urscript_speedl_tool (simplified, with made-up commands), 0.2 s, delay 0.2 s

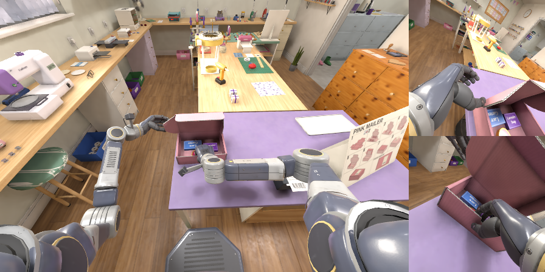R -18 581 349, -5 98 21, -22 -21 95, 0, tips 18 44 123, 28 56 125, 5 53 124, -12 52 121, -26 52 108. L -187 499 501, 89 43 15, 16 0 -99, 48, tips 15 -16 124, 21 -79 125, 4 -79 125, -12 -79 122, -28 -81 109. Base. Head -3 49. Camera 1428, 0 76 65, 100 0 0

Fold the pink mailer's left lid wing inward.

right: speedl(in_tool([0.000, 0.000, 0.000, 0.00, 0.00, 0.00]), a=5)
right: rq_move(255)
right: set_thumb([0.000, 0.000, 0.000])
right: set_index([-0.006, -0.020, -0.014])
right: set_middle([0.000, 0.000, 0.000])
right: set_ring([0.000, 0.000, 0.000])
right: set_little([0.007, -0.004, -0.004])
left: speedl(in_tool([0.055, 0.032, 0.095, -0.03, 0.00, 0.02]), a=5)
left: rq_move(118)
left: set_thumb([0.002, 0.008, -0.002])
left: set_index([0.000, 0.000, 0.000])
left: set_middle([0.000, 0.000, 0.000])
left: set_ring([0.000, 0.000, 0.000])
left: set_little([0.000, 0.000, 0.000])
set_base([0.000, 0.000, 0.00])
set_head([0.00, 0.00])
